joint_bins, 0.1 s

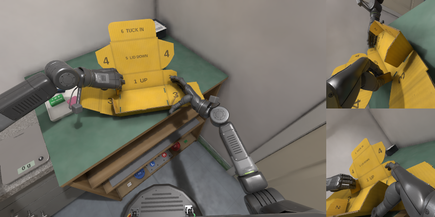R joints 11 14 -14 96 84 -33 11, 504 -49 879, 12 98 -18, 98 -9 15, 96, tips 15 -36 106, 21 130 107, 4 130 108, -13 131 104, -31 126 82. L joints 57 53 -61 103 75 -44 -55, 537 171 897, 57 4 -82, -8 100 -1, 0, tips 13 -39 124, 21 -53 126, 4 -53 125, -13 -52 121, -27 -50 109. Torso joints 283. Base. Head -2 52. Camera 87 -15 1364, 58 -1 -82, -4 -100 -1

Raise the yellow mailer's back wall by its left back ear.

128 128 128 128 128 128 128 255 128 128 128 128 128 128 128 128 128 128 128 128 128 128 128 126 130 128 131 125 131 129 0 129 128 128 128 128 128 128 128 128 128 128 128 128 128 128 128 128 128 128 128 128
